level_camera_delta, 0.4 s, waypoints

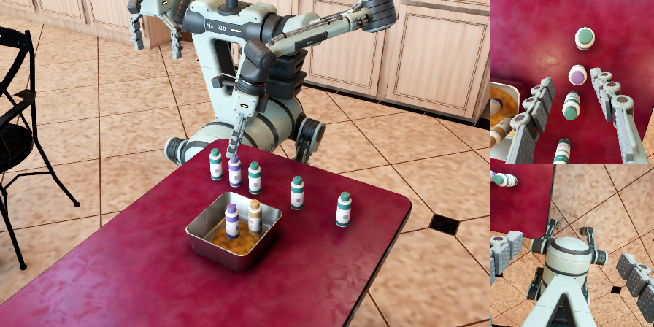R -236 475 1213, 0 100 0, -84 0 54, 116. L -41 643 1034, -26 97 4, 18 0 98, 50. Camera 1519, -1 56 83, 100 2 0

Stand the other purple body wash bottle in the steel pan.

R500500500 L498504507500504500500
